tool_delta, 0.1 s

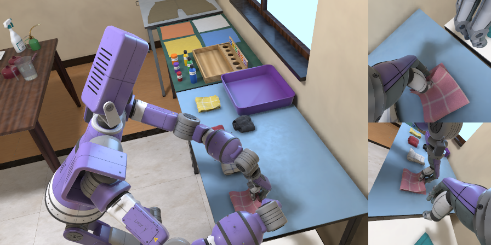R 156 1007 575, -2 100 -4, 30 4 95, 31, tips 15 24 124, 21 70 125, 4 70 125, -13 70 122. L 141 1079 724, -35 93 -5, -92 -36 -14, 0, tips 15 -46 121, 21 -58 126, 4 -55 124, -13 -51 122. Base. Camera 1876, -9 66 75, 99 13 0

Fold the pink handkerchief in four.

R500500501500500500500t500500500i500499500m500499500r500499500 L500494502498500500500t501495499i499511496m500502499r500500500 B500500500
